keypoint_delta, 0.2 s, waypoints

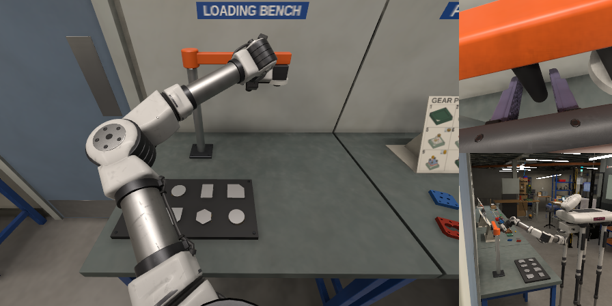R 71 218 679, -1 52 85, 100 1 0, 38. Base. Head 0 39. Camera 1400, 0 63 78, 100 0 0

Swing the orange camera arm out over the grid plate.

R500501502500500499500500500 B500500500 E501499
